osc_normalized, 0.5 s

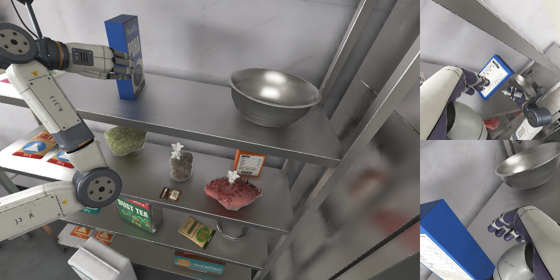R 584 -377 556, 88 15 -46, 20 -98 5, 78, tips 16 0 125, 21 93 126, 4 94 126, -12 94 121, -28 95 107. L 408 67 705, -23 -95 -22, -97 25 -6, 96, tips 15 12 123, 21 -106 124, 4 -106 125, -13 -107 122, -28 -104 102. Camera 63 -736 766, 77 9 -63, 19 -98 10

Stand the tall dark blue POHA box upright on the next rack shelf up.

[-0.578, -0.042, -0.006, -0.006, 0.062, 0.160, -0.64, 0.000, 0.000, 0.000, 0.000, 0.000, 0.000, 0.000, 0.000, 0.000, 0.000, 0.000, 0.000, 0.000, 0.000, 0.000, 0.000, 0.000, 0.000, 0.000, 0.000, 0.000, -1.00, 0.000, 0.000, 0.000, 0.000, 0.000, 0.000, 0.000, 0.000, 0.000, 0.000, 0.000, 0.000, 0.000, 0.000, 0.000]
